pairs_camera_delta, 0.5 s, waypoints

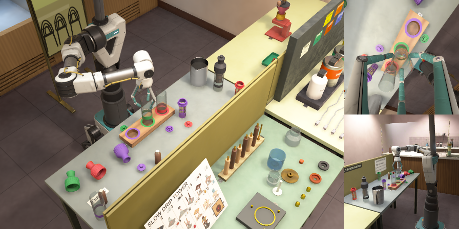R -137 -55 1931, 0 68 73, -73 -50 47, 52, tips 0 -33 199, 28 16 199, -28 16 199. Base. Camera 1546, -1 -68 -73

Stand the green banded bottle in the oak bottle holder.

position x=+0 y=+14 z=+15 rotation rx=+0.2 ry=+0.1 rz=-0.1 grip=-15 thumb thumb_x=+0 thumb_y=+12 thumb_z=-2 index index_x=-14 index_y=-9 index_z=-4 middle middle_x=+14 middle_y=-10 middle_z=-4 | base forward=+0 left=+0 turn_left=+0.0
